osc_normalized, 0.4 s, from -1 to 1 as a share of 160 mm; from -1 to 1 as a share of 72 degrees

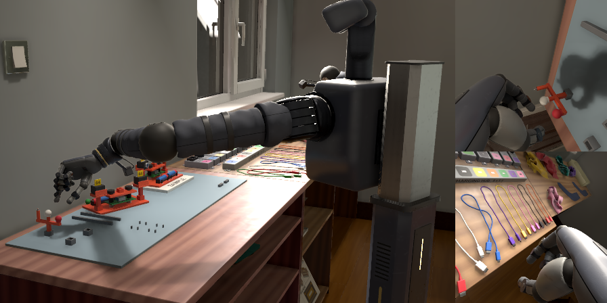R 572 -499 211, -4 -8 -100, 81 -59 1, 13, tips 15 27 124, 15 66 126, 7 44 74, -10 40 66, -22 39 60. L 538 610 110, -36 68 -64, -90 -44 4, 14, tips 15 -26 124, 15 -68 126, 6 -43 73, -10 -40 66, -22 -39 59. Base. Camera -817 1217 551, 73 -65 -21, -66 -75 2

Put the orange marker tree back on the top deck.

[0.000, 0.000, 0.000, 0.000, 0.000, 0.000, 0.75, 0.000, 0.000, 0.000, 0.000, 0.000, 0.000, 0.000, 0.000, 0.000, 0.000, 0.000, 0.000, 0.000, 0.000, 0.000, 0.042, 0.056, 0.015, -0.153, -0.135, 0.318, 0.70, 0.000, 0.000, 0.000, 0.000, 0.000, 0.000, 0.000, -0.006, 0.005, 0.000, 0.000, 0.000, 0.000, 0.000, 0.000, 0.000, 0.000, 0.000]
